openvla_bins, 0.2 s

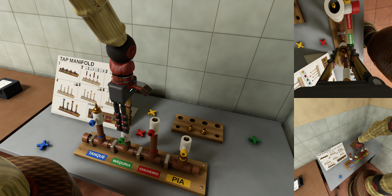R -77 92 675, -2 82 57, -41 51 -76, 27. Base. Camera 638, 2 -82 -57

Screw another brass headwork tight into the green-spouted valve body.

128 128 128 125 202 177 1 128 128 128
